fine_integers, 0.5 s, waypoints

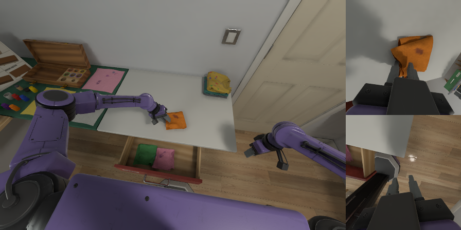R 349 -331 907, -4 10 -99, 37 -92 -10, 30. L 515 109 828, 5 -47 -88, 9 -88 47, 24. Base. Head 9 57. Camera 119 10 1519, 53 8 -84, 15 -99 0
34917,-33145,90668,-29837,-5770,318,2995,51466,10907,82850,26444,1376,348,2417,0,0,0,1495,9996

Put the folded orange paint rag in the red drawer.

34887,-33119,90653,-29839,-5772,319,2995,50950,13742,84530,26448,1368,333,2417,2,0,-2,1495,9995
